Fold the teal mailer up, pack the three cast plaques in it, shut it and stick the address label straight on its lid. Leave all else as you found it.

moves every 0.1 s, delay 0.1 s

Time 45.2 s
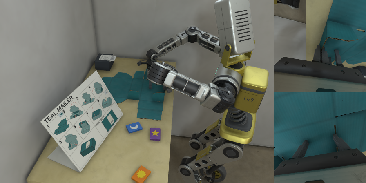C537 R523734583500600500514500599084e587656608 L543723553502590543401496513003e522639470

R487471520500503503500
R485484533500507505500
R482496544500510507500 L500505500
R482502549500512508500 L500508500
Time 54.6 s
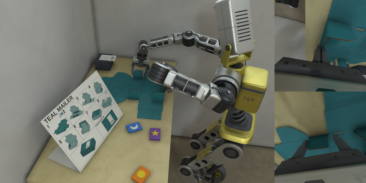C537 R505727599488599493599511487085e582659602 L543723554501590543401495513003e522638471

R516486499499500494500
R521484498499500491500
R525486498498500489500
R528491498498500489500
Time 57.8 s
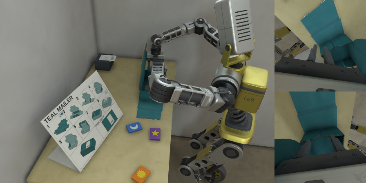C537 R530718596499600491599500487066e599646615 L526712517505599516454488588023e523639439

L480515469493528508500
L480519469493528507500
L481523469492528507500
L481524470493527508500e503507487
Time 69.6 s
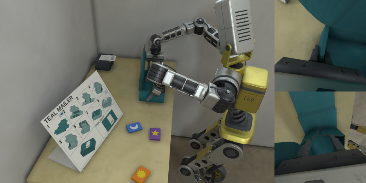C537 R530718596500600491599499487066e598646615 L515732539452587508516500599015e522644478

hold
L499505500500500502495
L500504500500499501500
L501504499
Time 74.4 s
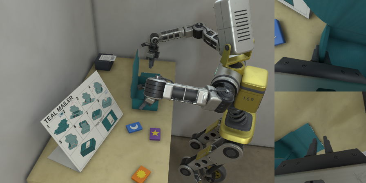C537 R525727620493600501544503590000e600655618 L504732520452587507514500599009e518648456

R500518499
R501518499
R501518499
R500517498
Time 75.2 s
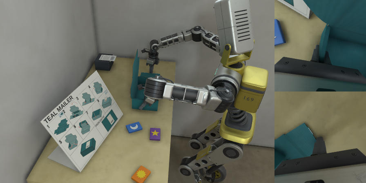C537 R525736618493600502544502590000e598660618 L504732520452587507514500599009e518648456

R499494494498500500500
R499488494496500500500
R498483493492500502500
R497481490487500504500
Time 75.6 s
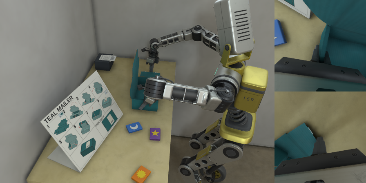C537 R525730617491599494544509589000e599659619 L504732520452587506514500599009e518648455

R497481488483500506500
R496481486481500507500
R497482486480501507500
R498483486479502507500
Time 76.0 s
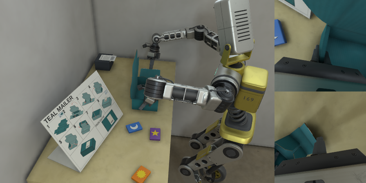C537 R524722612481593468543537582000e605661622 L504732519452588506513500599009e518648455

R500484486479502507500
R500484486480501507500
R500484485480501506500
R500485486481502505500e508507504
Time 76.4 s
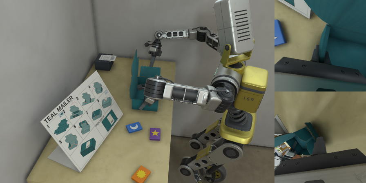C537 R524716607473580446541560569000e610665625 L504732520452588506514500599009e518648455

R500491491488501503500
hold
hold
hold
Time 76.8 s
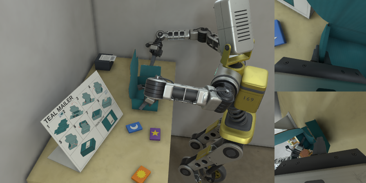C537 R524714605470573438539568561000e611666625 L504732520452587507514500599009e518647455

R501501498498500500540
R502501495496500500540
R503502494496500500540
R502501494496500501540
R502501493495500501536
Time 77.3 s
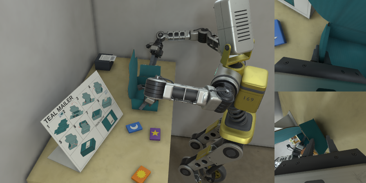C537 R525714603470570435539571558055e613668626 L504732520452587506514500599009e518648455

R501501493495500501500
R501502491495499502500
R500503488494498503500
R497504481491496506500
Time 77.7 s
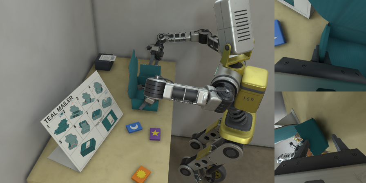C537 R526714599468562428536578551076e614671626 L504732520452587507514500599009e518647455

R493505473490494508500e496528494
R492505471492493510500e495542490
R491505472494493511500e495548485
R491503473498494511500e494536486
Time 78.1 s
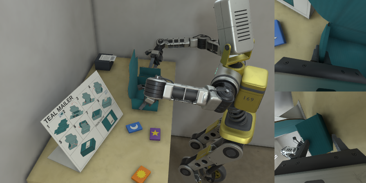C537 R523716589468549419521587544076e611687622 L504732520452587507515500599009e518647455

R489499472504495510500e493520489
R489497473510497506500
R490498476513499502500
R492500482517500500500
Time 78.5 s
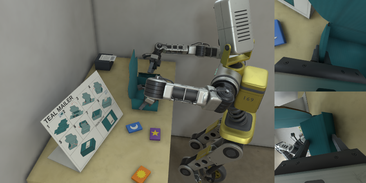C537 R519716577467552421508585552076e608690619 L504732520452588506514500599009e518648455

R494504487520501499500
R495506492521502498500
R496507495522502499500
R496508496522502501500
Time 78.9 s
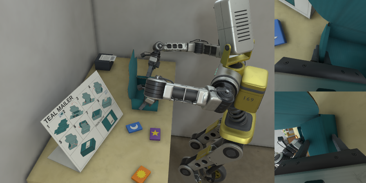C537 R517717571468573440511566575076e604683619 L504732520452588506513500599009e518648456

R496509497522503502500
R495511499521504503500
R495512500521504504500
R495514501521503505500
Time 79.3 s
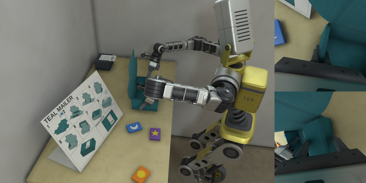C537 R515722570462588472513535593076e600677618 L504732520452588506513500599009e518648456

R495516502522502506500
R495519504522502507500
R495520505520502508500
R496514504514501506500
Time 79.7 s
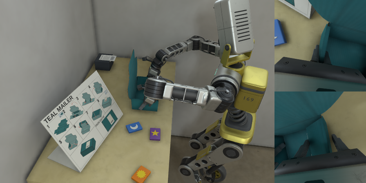C537 R513728571454589499514508599076e596677615 L504732520452588506513500599009e518648456

R498506503
hold
hold
R501505511501501500460
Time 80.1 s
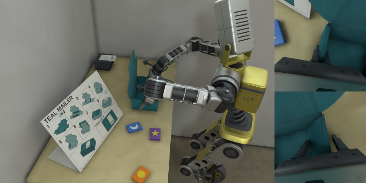C537 R512730572450587506514501599076e595677614 L504732520452588506514500599009e518648456

R502509519501501500460
R501506516500501500460
R500503511500501500469
R500504506501500500500
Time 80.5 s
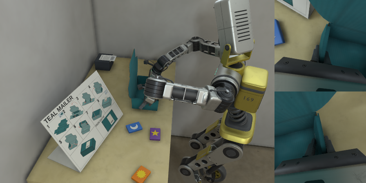C537 R513732576451587506515502599025e598678616 L504732521452587507514500599009e518648456

hold
R500504502
hold
hold
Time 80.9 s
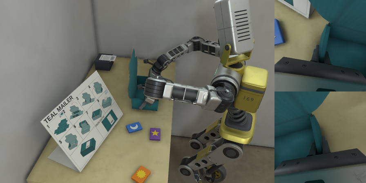C537 R513732577451587505515503599012e598678617 L504732521452587507513500599009e518648456

hold
R500504499503499500496
hold
R500503499502499501497
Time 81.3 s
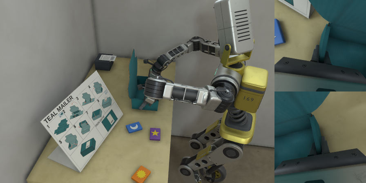C537 R513732577451587506515501599010e598677616 L505732520452587507513500599009e518648456

R500503499501499501497
hold
hold
R500503500501500501504
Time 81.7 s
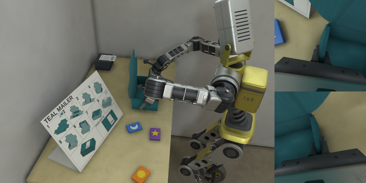C537 R513732577451587507514500599009e598677616 L505732520452587507513500599009e518648456

hold
R500506500
R500509500
R500513500500500500500
R500516500500500500497
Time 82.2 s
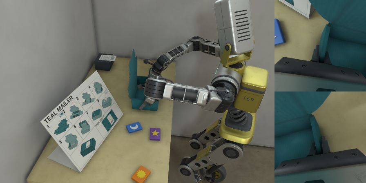C537 R513732578451587507514500599013e598677616 L505732520452588507513500599009e518648456

R500518500
R501520501
hold
R501521501
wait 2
R501521501501500501495
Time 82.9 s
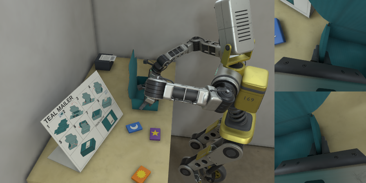C537 R513732577451587506514501599010e597678616 L505733520453588506513500599009e518648456

hold
hold
hold
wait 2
R501521501500501501504
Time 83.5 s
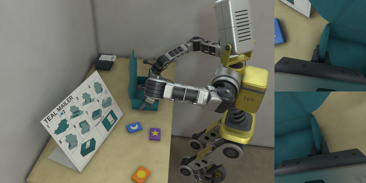C537 R513732577451587507513500599009e597678616 L505733520453588506513500599009e518648456

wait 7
R501521501500501501510 L498500500500501503505
R501522501500501501505
R500522501
hold
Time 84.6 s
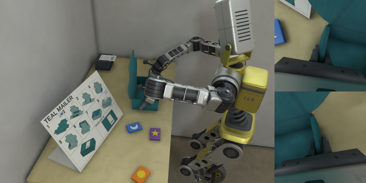C537 R513733577452588506514500599014e597678616 L505732520451587506513500599014e518648456

R500522502
R500522502
hold
hold
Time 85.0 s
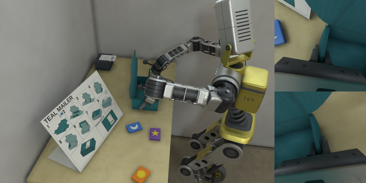C537 R513733577452588506514500599014e597678616 L504732520451587506513500599014e518648456

R500516502501501502497 L499504501500501500497
R500511502
R499505501501501503497 L499504500500501500497
R499500502 L498504501
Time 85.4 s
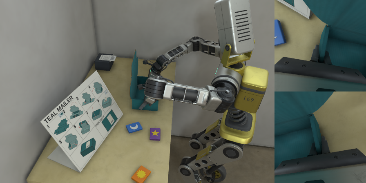C537 R513733577453588507514500599009e597677616 L505732520451587507514500599009e518648456

R501499503500504504500 L494503504500503501500
R503499506500507504500 L490503508500506501500
R504499506501508503500 L489504510500508500500
R503499506501508503500 L489504511500508500500
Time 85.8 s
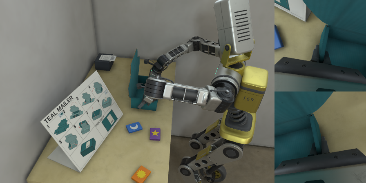C537 R515733579454588511522500598009e598678617 L502732523451587511522500598009e518648456

R503499506501508503500 L489504511500508500500
R504499506501508503500 L489504511500508500500
R504500505501508503500 L490504511500508500500
R504500505501508503500 L490504511500508499500
